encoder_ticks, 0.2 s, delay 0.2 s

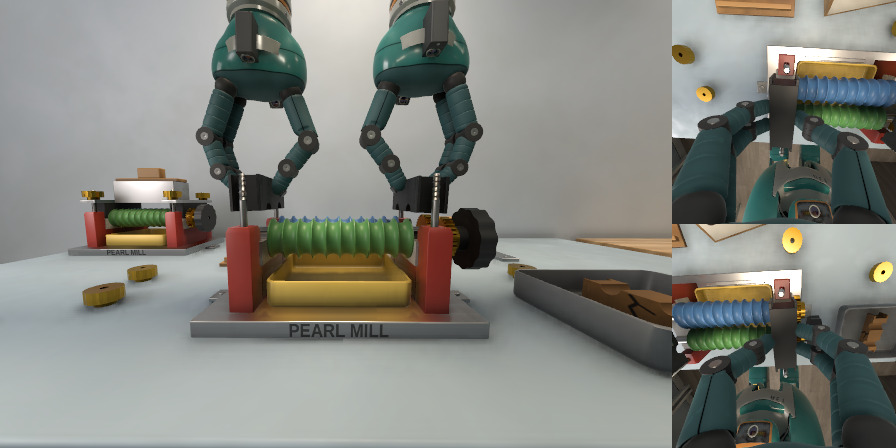R joints 125 58 -68 112 -70 97 -6, 424 -79 130, 0 0 -100, 1 -100 0, 20, tips 0 -18 144, 12 19 146, -12 19 146. L joints 134 60 -80 113 -67 90 -8, 424 81 125, 0 2 -100, 0 -100 -2, 20, tips 0 17 143, 12 -20 146, -12 -20 146. Torso joints 378. Base. Head 1 6. Camera 187 1 105, 99 1 -10, 1 -100 0
3475,2709,1269,3320,1253,3156,1976,20,0,-18,144,12,19,146,-12,19,146,3574,2729,1132,3329,1290,3076,1957,20,0,17,143,12,-20,146,-12,-20,146,378,0,0,2048,2056,2114

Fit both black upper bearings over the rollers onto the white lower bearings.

3465,2707,1262,3325,1243,3153,1974,5,0,12,128,12,-7,134,-12,-9,133,3566,2722,1125,3332,1280,3073,1963,5,0,-18,121,12,12,130,-12,11,130,378,0,0,2048,2054,2114
